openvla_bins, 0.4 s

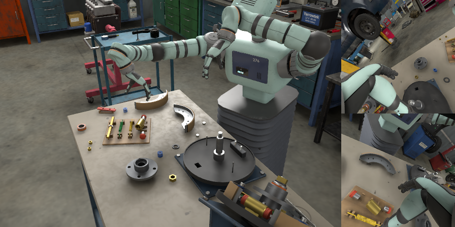R -146 -82 1360, -17 82 55, 95 28 -12, 81, tips 13 -10 103, 18 89 104, 3 90 105. L 156 -156 1134, 3 86 51, 67 -40 62, 81, tips 13 10 103, 18 -89 104, 3 -90 105. Base. Camera 814, -3 -86 -51

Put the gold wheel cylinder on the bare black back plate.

128 134 132 128 128 128 253 128 132 129 128 124 129 128 123 128 133 129 125 128 128 128 255 128 128 128 128 128 128 128 128 128 128 128 128
